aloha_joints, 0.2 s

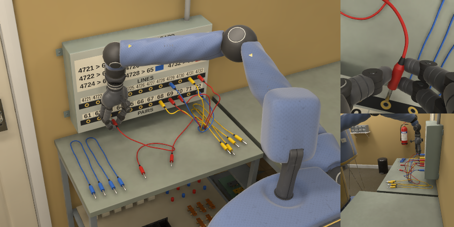R joints 112 5 -119 71 -68 25 55, 932 57 132, 9 1 -100, -20 98 0, 9, tips 0 -18 176, 15 16 177, -15 11 178. Torso joints 596. Base. Camera -484 616 1312, 69 -40 -60, -48 -88 3
[1.962, 0.090, -2.081, 1.237, -1.194, 0.441, 0.952, 0.06, 0.000, -0.018, 0.176, 0.015, 0.016, 0.177, -0.015, 0.011, 0.178, 0.596, 0.000, 0.000, 0.000]

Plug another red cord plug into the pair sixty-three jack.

[1.957, 0.076, -2.093, 1.199, -1.191, 0.459, 0.905, 0.00, 0.000, -0.001, 0.169, 0.015, 0.003, 0.172, -0.015, -0.005, 0.171, 0.596, 0.000, 0.000, 0.000]
